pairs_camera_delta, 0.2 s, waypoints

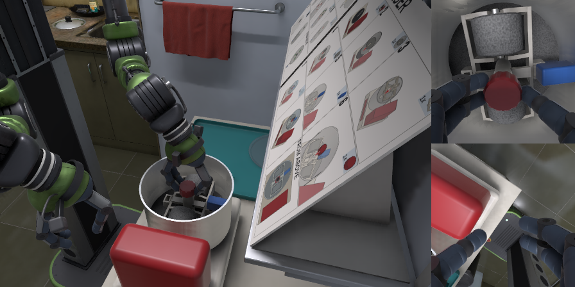R -240 157 557, 0 78 63, -91 25 -31, 35, tips 0 -27 145, 12 25 146, -12 25 146. L -66 101 740, -1 77 64, 90 28 -32, 33, tips 0 26 145, 12 -24 146, -12 -24 146. Base. Camera 1556, 0 -77 -63

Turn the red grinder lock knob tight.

R: position x=+0 y=+0 z=+0 rotation rx=-0.1 ry=+0.0 rz=+0.0 thumb thumb_x=+0 thumb_y=+1 thumb_z=+0 index index_x=+0 index_y=+0 index_z=+0 middle middle_x=+0 middle_y=+0 middle_z=+0 | L: position x=+1 y=-1 z=+0 rotation rx=-0.9 ry=+10.7 rz=+8.3 grip=+4 thumb thumb_x=+0 thumb_y=+3 thumb_z=+0 index index_x=+0 index_y=-3 index_z=+0 middle middle_x=+0 middle_y=-3 middle_z=+0 | base forward=+0 left=+0 turn_left=+0.0
